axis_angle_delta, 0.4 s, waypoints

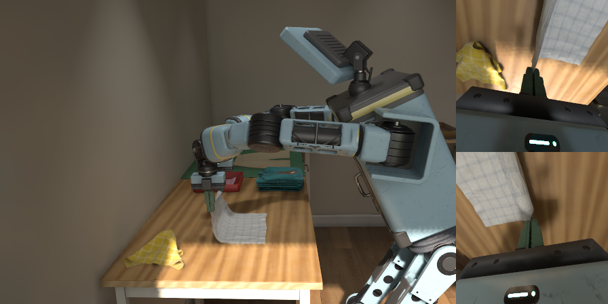R 602 -235 900, 1 2 -100, 100 0 1, 2. L 597 26 914, -1 0 -100, -100 0 1, 2. Base. Camera 331 1433 1430, 13 -97 -22, -99 -12 -6

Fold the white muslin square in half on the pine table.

right position: 0.4 0.1 -0.3; rotation: -0.06 -1.00 0.04 0.2; gripper: 0.0
left position: 0.4 0.0 -0.3; rotation: 0.16 -0.97 -0.18 0.2; gripper: 0.0
base: 0.0 0.0 0.0
